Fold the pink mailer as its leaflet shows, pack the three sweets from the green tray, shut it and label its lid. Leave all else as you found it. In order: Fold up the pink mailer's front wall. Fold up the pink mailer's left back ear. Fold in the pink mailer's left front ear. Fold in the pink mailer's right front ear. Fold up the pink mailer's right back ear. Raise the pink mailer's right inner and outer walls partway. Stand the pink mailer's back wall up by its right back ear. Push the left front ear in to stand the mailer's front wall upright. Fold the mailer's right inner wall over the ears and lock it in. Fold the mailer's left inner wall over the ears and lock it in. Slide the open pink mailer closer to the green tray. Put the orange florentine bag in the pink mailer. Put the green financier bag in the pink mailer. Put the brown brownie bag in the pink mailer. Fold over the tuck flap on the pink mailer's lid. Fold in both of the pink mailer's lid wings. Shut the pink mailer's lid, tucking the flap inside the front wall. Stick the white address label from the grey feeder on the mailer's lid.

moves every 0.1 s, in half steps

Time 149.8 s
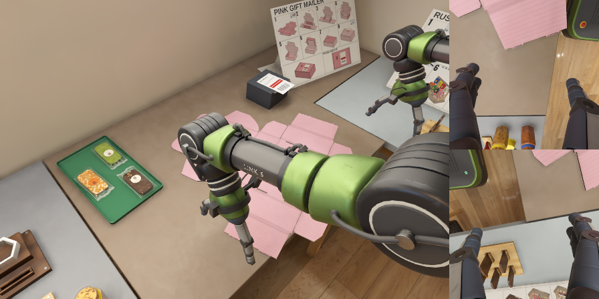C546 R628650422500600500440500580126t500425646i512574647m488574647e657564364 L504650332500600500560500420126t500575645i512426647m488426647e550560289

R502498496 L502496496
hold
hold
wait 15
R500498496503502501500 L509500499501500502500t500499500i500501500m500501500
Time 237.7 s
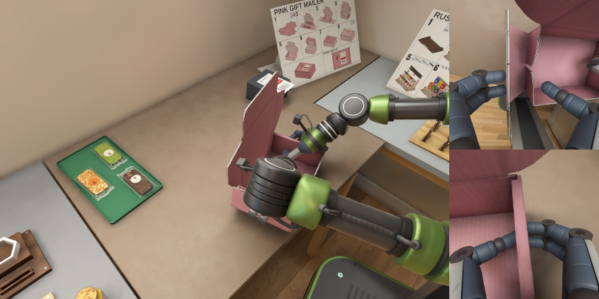C546 R548670412446576536551496586004t500488626i512509629m488508629e661592379 L528645352495596526551480584047t500532630i512468631m488468631e600592286

L556476578510500512500i500502499
L516482525510500512500i500501499
L468482464511500514500m500502499
L431484414510500515500
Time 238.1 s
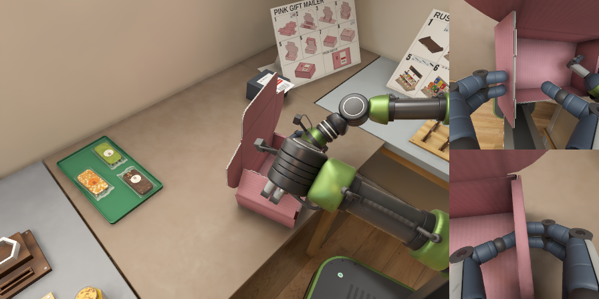C546 R548670412446576536551495586004t500488626i512509629m488508629e661592379 L532641359487594531552480583046t500532630i512470630m488468631e604591282

L415488393507500515500i500499501
L412502388503498512500
L411516386499498510500
L414532384500500504500m500500501
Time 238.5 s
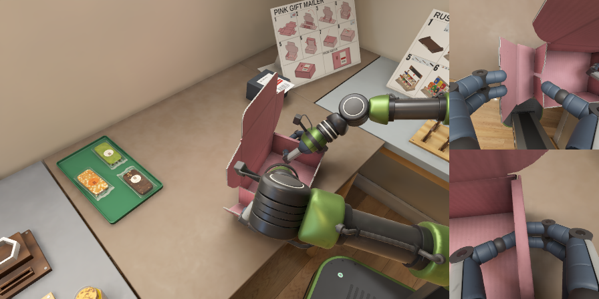C546 R548670412446576536551495586004t500488626i512509629m488508629e661592379 L518641341481592534553481582046t500532630i512469631m488470630e603592287

L422538388
L445532417502502499500
hold
L490506480
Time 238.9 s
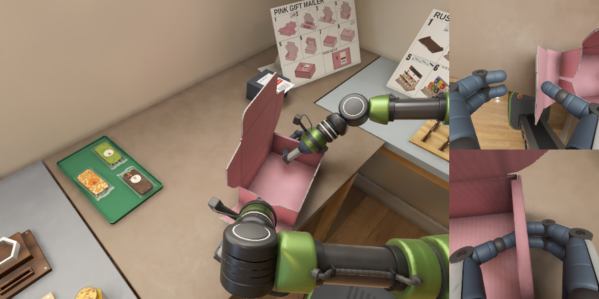C546 R548670412446576536551495586004t500488626i512509629m488509629e661592379 L508646327481592535554480582046t500532630i512469631m488469631e595592290

hold
hold
hold
L495532489503500498500
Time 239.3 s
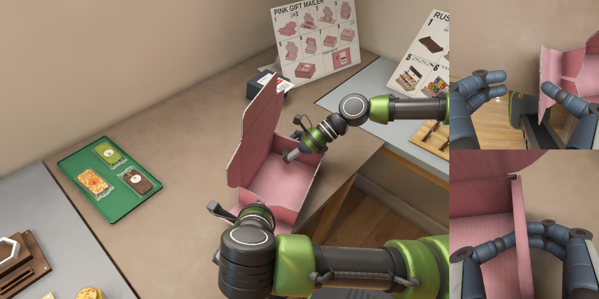C546 R548670412446576536551495586004t500488626i512509629m488508629e661592379 L508646326481592535554481582046t500532630i512469631m488469631e595592290

L491560482507502496500
L495558492514504491500
L506530513519508488500
L518502536523508488500
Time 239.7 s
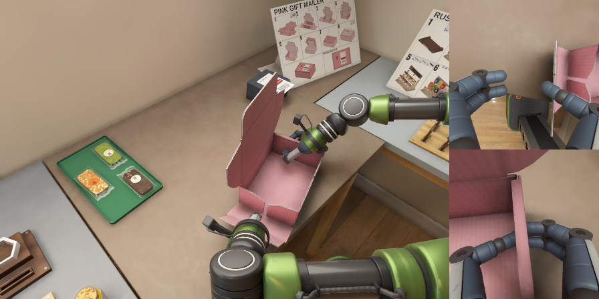C546 R548670412446576536551495586004t500488626i512509629m488509629e661592379 L507654325485590540555474579046t500532629i512469631m488469631e591592290

L528488551525510487500
L538484568523510488500
L546480580521510489500
L547480589516506495500
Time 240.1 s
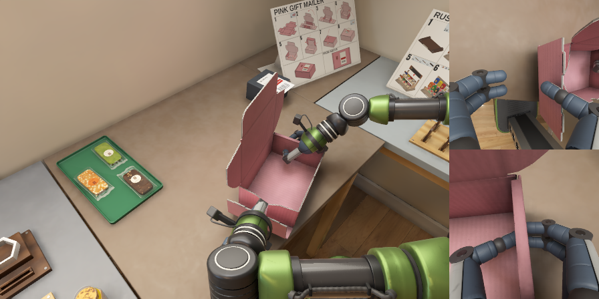C546 R548670412446576536551495586004t500488626i512509629m488508629e661592379 L512651335493585553557460572045t500531629i512469631m488469631e590592290

L545482590512504500500
L543492591508500505500t500501501
L540498593506500510500
L538512590506500510500t500501500
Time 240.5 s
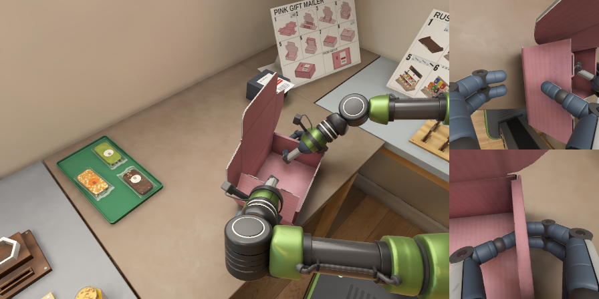C546 R548670412446576536551495586004t500488626i512509629m488508629e661592379 L519649350493582557558457569046t500532630i512469631m488469631e595592289

L534522583507500512500
L524534568509500511500
L515542550509502511500t500501500
L505542535510502508500
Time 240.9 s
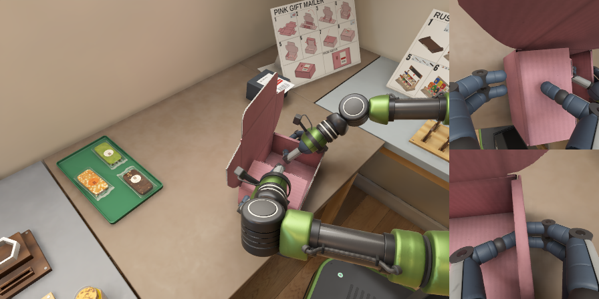C546 R548670412446576536551495586004t500488626i512509629m488508629e661592379 L523654362489579561561457567045t500531629i512469631m488469631e596592288

L500540522509502506500t500502501
L498528511
L498516504
L500506500501500502500t500501501
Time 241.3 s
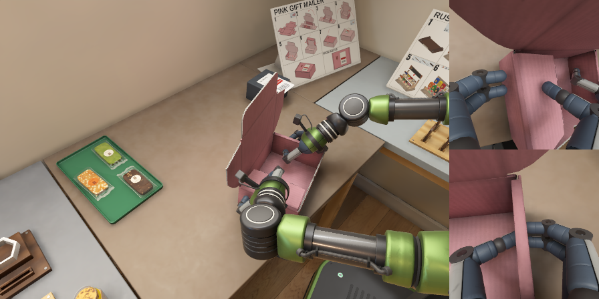C546 R548670412446576536551495586004t500488626i512509629m488508629e661592379 L523659365488576564563456564047t500533629i512469631m488469631e594592289

Lt500500501
hold
hold
L514508496496498505500i500504500m500505500
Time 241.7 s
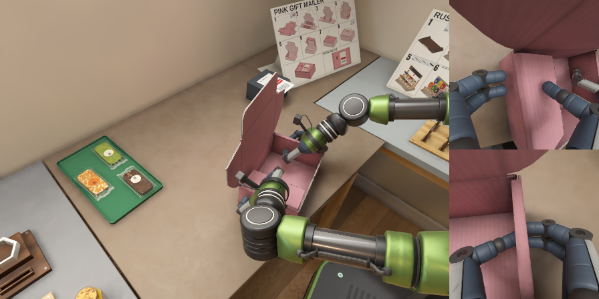C546 R548670412446576536551495586004t500488626i512509629m488508629e661592379 L523659365487576564563456564048t500534630i512469631m488469631e594592289

L523516492492494510500
L522522493487490513500i500505500m500506500
L511522495483488518500i500505500m500505500
L502524499481484519500i500505500m500505500
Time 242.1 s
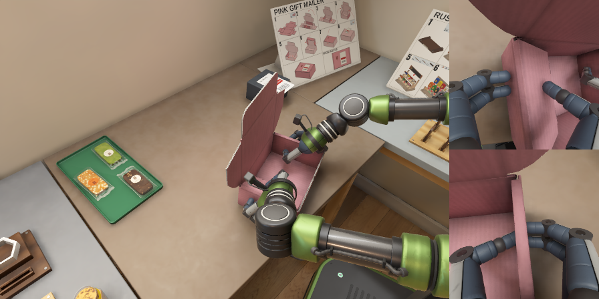C546 R548670412446576536551495586004t500488626i512509629m488508629e661592379 L525662364479579558562465570042t500534630i512474631m488476631e598592287

L496524498480484520500i500505500m500501500
L494524499477482519500i500505500
L493522500477482519500i500505500
L494522502477480519500t500496499i500502499m500503499
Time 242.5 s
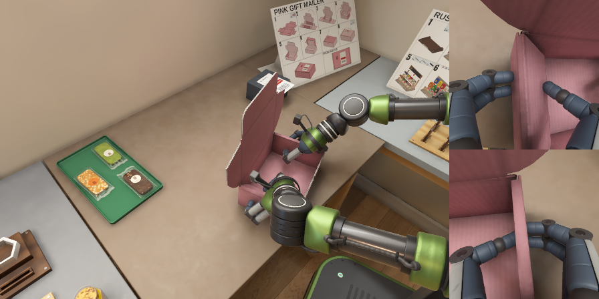C546 R548670412446576536551495586004t500488626i512509629m488508629e661592379 L524665363467582547558479578039t500534630i512479631m488476631e602592284

L494520502478482521500t500489496i500505497m500508497
L494518502480482520500t500482492i500509495m500513494
L496514500483484518500t500488495m500509496
L495510496491490513500t500492497i500509498m500508498
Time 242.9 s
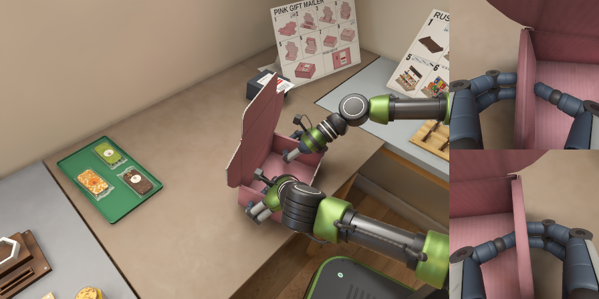C546 R548670412446576536551495586004t500488626i512509629m488509629e661592379 L522669363452582531551496586019t500520625i512484627m488484627e603591281

L496504493502498506500t500496500i500509499m500508499
L497502492510506501500t500495499i500509498m500508498
L500500496515510498500t500493497i500508497m500508497
L499498498517512497500
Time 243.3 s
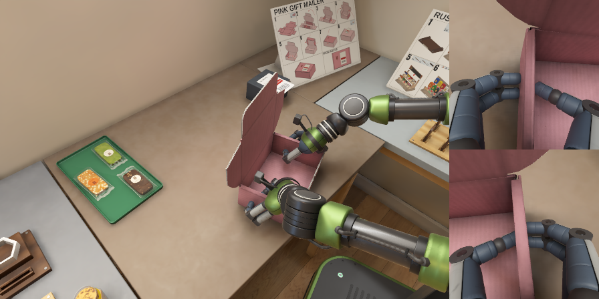C546 R548670412446576536551495586004t500488626i512509629m488508629e661592379 L522669362452580536553493585015t500521626i512489627m488488627e604591281

L500496500514510496500t500489495i500510497m500509497
L500496500510508496500
Lt500492497i500507498m500506499
hold
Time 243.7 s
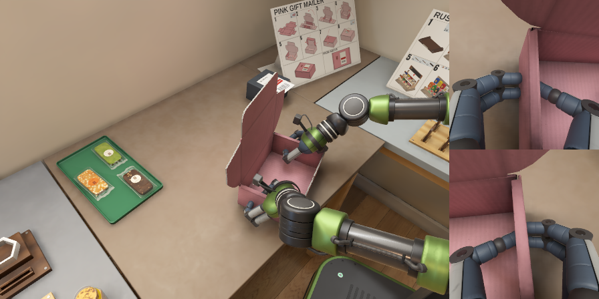C546 R548670412446576536551495586004t500488626i512509629m488509629e661592379 L522669362455579542556488582014t500521627i512489628m488489628e603591282

Lt500489495i500508497m500507497
Lt500488493i500509495m500509496
hold
Lt500487493i500511495m500511496
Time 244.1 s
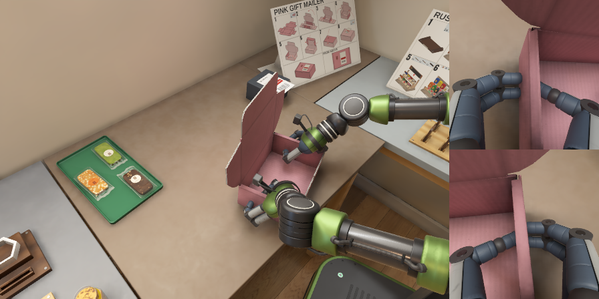C546 R548670412446576536551495586004t500488626i512509629m488509629e661592379 L522669362455579542556488582013t500520627i512490628m488490628e603591282

hold
L501498502503502498500
L501496502506504498500
L501496502508504497500
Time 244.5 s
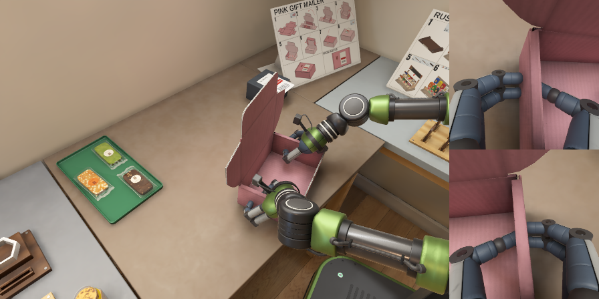C546 R549670412446576536551495586004t500488626i512509629m488509629e661592379 L521668362456579543556488582012t500520628i512490629m488490628e603591282

hold
hold
hold
hold
L504502502490490506500
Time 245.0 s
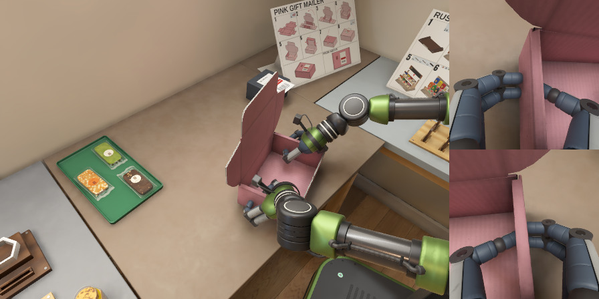C546 R549670412446576536551495586004t500488626i512509629m488509629e661592379 L521668362456578544557486581013t500520628i512490629m488490628e603591283

L504506502481480515500
L504506502478476521500
L504506502483480522500
L503510501493488519500
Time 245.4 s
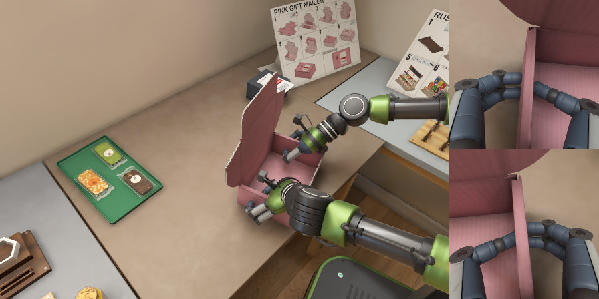C546 R549670412446576536551495586004t500488626i512509629m488509629e661592379 L521669362445578531549500587010t500518626i512491629m488490628e604591279

L503514501499494513500
L501518502503496508500t500491496m500510495
L501522502t500490496i500511495m500511495
L502526503501498502500t500489494m500510496
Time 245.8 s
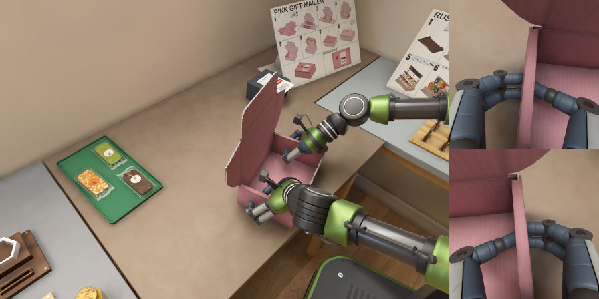C546 R549670412446576537551495586004t500488626i512509629m488509629e661592379 L521669362441576528546503589004t500514626i512492628m488492627e604591279

L502528503500500500500
L502532503499502498500
L500534504499502498500
Ri500489493m500490495 L500534504499502498500t500492495m500510496
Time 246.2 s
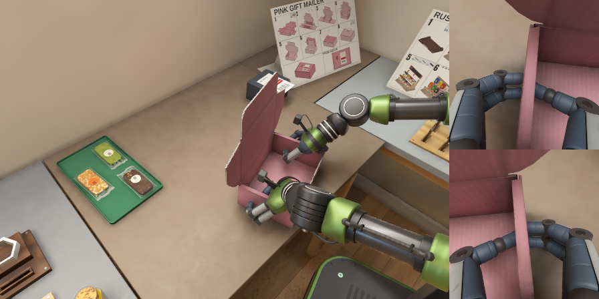C546 R549670412446576537551495586004t500488626i512509629m488509629e661592379 L521670362444578526546503589004t500513625i512492628m488492628e603591279

L500534504
L500532504504500507500
L500530504507500512500
L500528504510502515500
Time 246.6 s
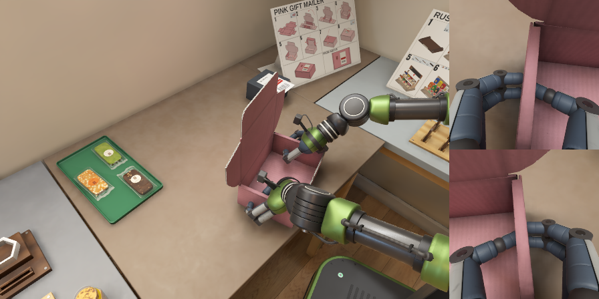C546 R549670412446576537552495586004t500488626i512509629m488509630e661592379 L521670362443578527546503589004t500513625i512492629m488491628e603591280

L500528504509502518500
L502528503509502518500
L502528503
hold
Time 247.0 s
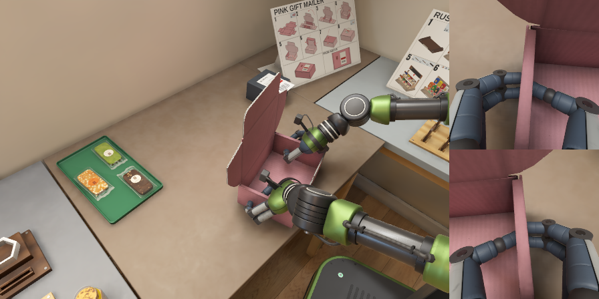C546 R549670412446576537552495585004t500488626i512509629m488509630e661592379 L521670362440575528548505588004t500513625i512491629m488492629e603591279

hold
hold
hold
R496504498 L504524500508496505500
L504516500505498504500
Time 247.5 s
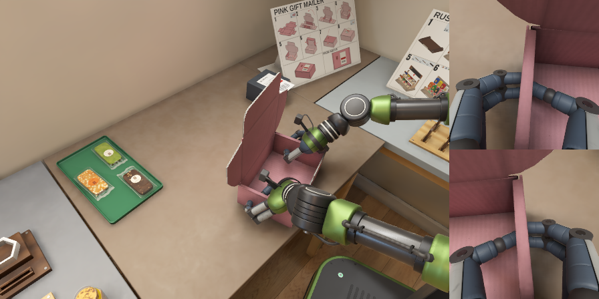C546 R549670412447576537552495585004t500488626i512509629m488509630e661592379 L520670362440575528548506587004t500513625i512492629m488492629e603591279

R496502498 L503506501504498502500
L502500503504500502500t500490495i500512494m500511495
R495502503502502503500 L493496511505506504500
R491502508502506503500 L482496521504512507500
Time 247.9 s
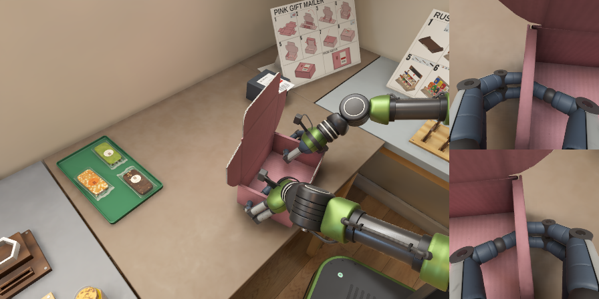C546 R549670412447576537552495585004t500488626i512509629m488509630e662592379 L520670363442577527548505587004t500513626i512492630m488493630e603591279

R485502517502514503500 L463498538504516507500
R480502525502520503500 L447498555503522505500
R477502531502524503500 L437500566502528503500
R474502533502526503500 L432500572502530503500
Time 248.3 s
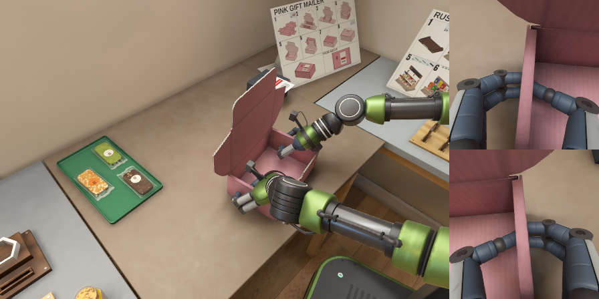C546 R546670417451576543562495579004t500488626i512509629m488509630e659592380 L512669371444576534558506581004t500513626i512492630m488492630e596592286

R471502533502528503500 L430500573504530502500t500490494m500512493
R472502530502528503500 L433500573504530502500
R472504530502528503500 L434500575503530501500
R473502529504526502500 L437500573501530502500
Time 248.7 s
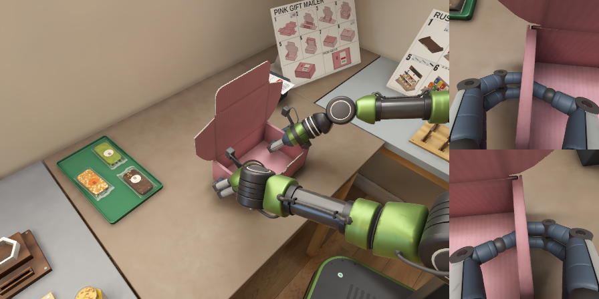C546 R542670422458576550573495568004t500488626i512509629m488509630e654592382 L501670382451576543570505571004t500513626i512492630m488492630e582592297

R476502522504522502500 L449500561501524502500
R482502516502516503500 L461500546504518502500
R488502507502510503500 L479500527504512502500
hold
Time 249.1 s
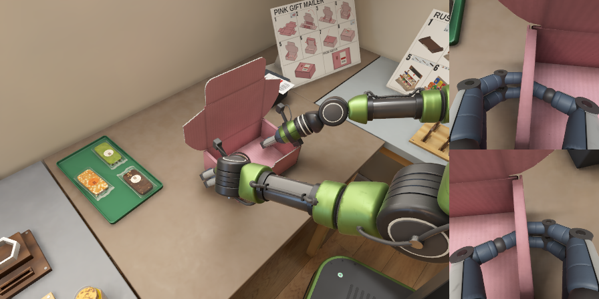C546 R539670425463576553579495561004t500488626i512509629m488509630e650592383 L495670389455576547576505565004t500513626i512492630m488493630e570589305

hold
hold
hold
R500504496499498503500t500508496i500491495m500492496 L504500502502502496500t500492496i500510495m500509495
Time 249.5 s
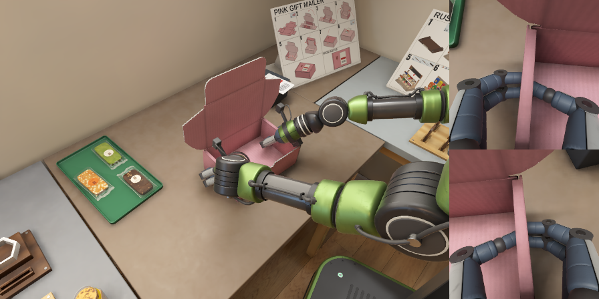C546 R539669425463576554579495561004t500488626i512509629m488509630e650592384 L494669389455575548577506564004t500513626i512492630m488493630e569588306

R501504494495498503500t500503499i500497499m500497499 L506500501503504493500t500497498i500504498m500503498
R503502493492496503500t500499500i500501500m500501500 L507498500501506490500t500501500i500499500m500499500
R504502491490496504500t500498500i500502500m500501500 L507498500501506490500t500502500i500498500m500498500
R504500491492496503500t500496499i500502499m500502499 L509496499501506490500t500503500i500497500m500498500
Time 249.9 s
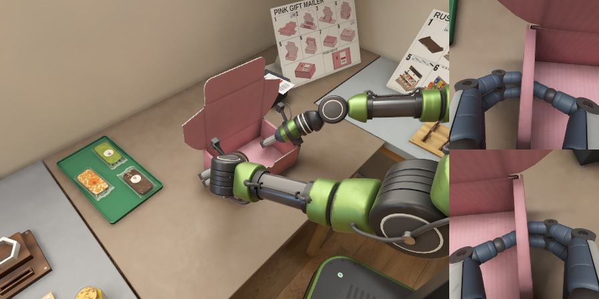C546 R539670425462578550579499562008t500486626i512512630m488512631e650593383 L495669389460578549578501562008t500515627i512489631m488489631e567588307

R505498492492498503500t500495499i500503499m500503499 L506494498499504491500t500504500i500497499m500497499
R506486491493498500500t500486502i500514500m500514499 L508484495497502492500t500513501i500484499m500484499
R510468489490500495500t500484503i500517500m500517499 L510468489493500493500t500516504i500481499m500481499
R518436477483500487500t500489503i500516500m500516500 L519434478483500485500t500512502i500483500m500482500
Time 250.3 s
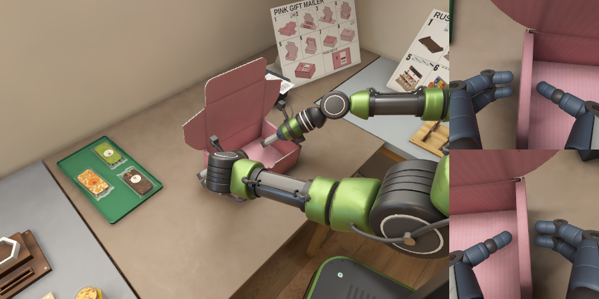C546 R539668423461580546578501563030t500475627i512522630m488522630e651593383 L496668389464580548579499561031t500525628i512477630m488478630e567588306

R529404467473500479500t500494502i500508501m500508501 L527404464473500479500t500505501i500492500m500492500
R550386459470500474500 L528382447468500475500t500501500
R560384460470500474500 L528386432469500477500
R552418470 L519416443478500483500
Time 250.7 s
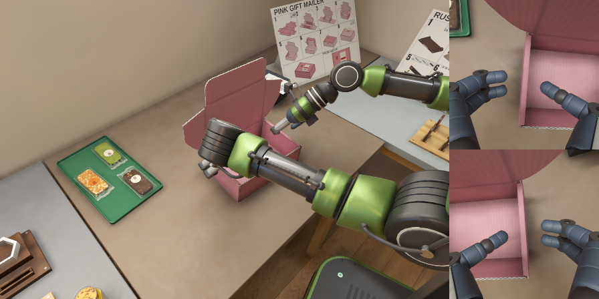C546 R547650417473591532578502563044t500469629i512531631m488530631e656592381 L501650380475591534579499561044t500531629i512470630m488469630e572589303

R531454482488500489500
L503484486
hold
R500498500
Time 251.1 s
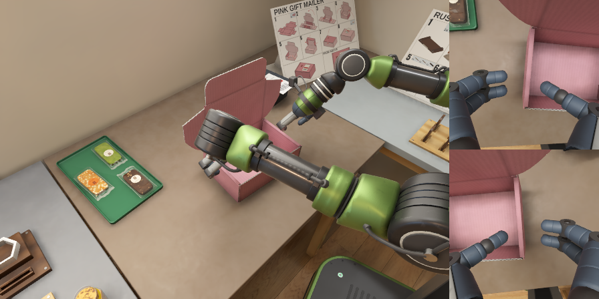C546 R549647415476593529578501563044t500469629i512531631m488530631e658592380 L501646377478593531579499561044t500531629i512470630m488469630e572590302

hold
Lt500502502i500499502m500499502
Lt500512510i500489510m500490510
Lt500528516i500473516m500474516
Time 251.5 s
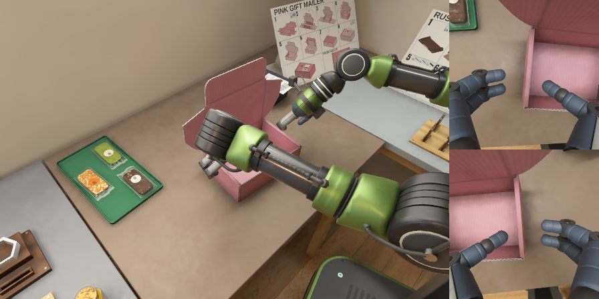C546 R549647415476593529578501563044t500469629i512531631m488530631e658592381 L501646377478593531579499561057t500538636i512463637m488463637e572590302

Lt500537514i500467514m500467514
Lt500531507i500472507m500472507
Lt500517501
Lt500508499i500490499m500490499
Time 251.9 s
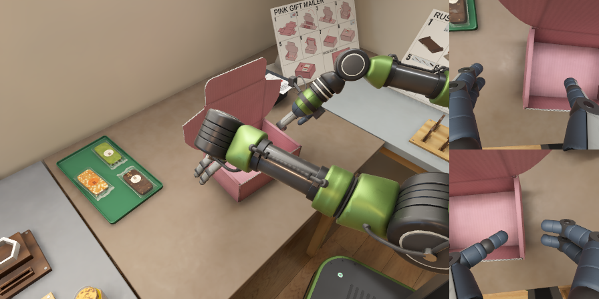C546 R549647415476593529578501563044t500469629i512531631m488530631e658592381 L501646378478593531579499561126t500573646i512430647m488431647e572590302

Lt500503499i500495499
Lm500496500
Rt500498502i500501502m500502502 Li500499500
Rt500488511i500510510m500511510
Rt500472516i500526516m500527516
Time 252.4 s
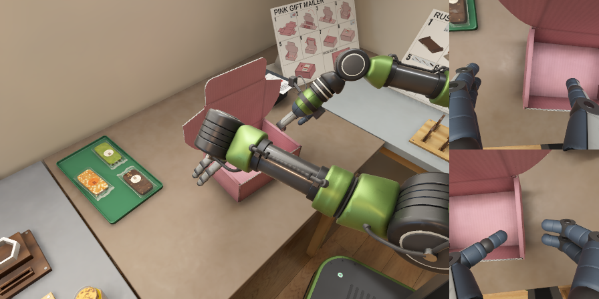C546 R549647415476593529578501563051t500466633i512533634m488534634e658592381 L501646377478593531579499561126t500575645i512426646m488425647e572590302

Rt500463514i500533514m500532514
Rt500469506i500528507m500527507
Ri500515501
Rt500493499i500510499m500510499
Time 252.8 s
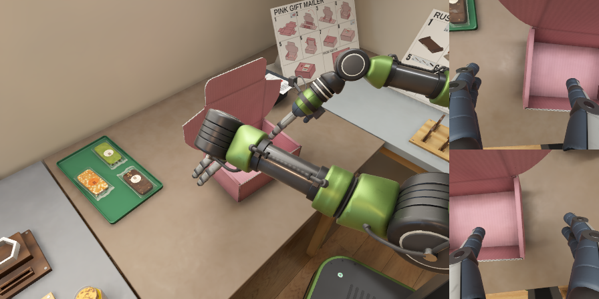C546 R549647415476593529578501563124t500428646i512568648m488568648e658592381 L501646377478593531579499561126t500575645i512426647m488426647e572590302

hold
hold
R537490524510500508500t500508500i500491500m500491500 L467488471509500506500t500491500i500509500m500509500
R569480549516500514500t500512500i500488500m500488500 L433478443517500513500t500487500i500512500m500512500
